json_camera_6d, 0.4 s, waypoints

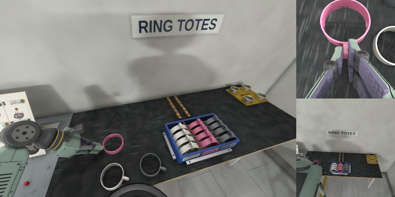R -220 211 482, 53 47 71, 42 58 -70, 7. Base. Head -13 40. Camera 547, 0 -77 -64
{"arm": {"position": [-0.220, 0.211, 0.482], "rotation": [0.738, -0.665, -0.115, 0.416, 0.582, -0.698], "gripper": 0.007}, "base": [0.000, 0.000, 0.000], "head": [-0.226, 0.699]}

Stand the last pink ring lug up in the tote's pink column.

{"arm": {"position": [-0.119, 0.132, 0.468], "rotation": [0.708, -0.630, 0.318, 0.671, 0.461, -0.581], "gripper": 0.000}, "base": [0.000, 0.000, 0.000], "head": [-0.226, 0.699]}
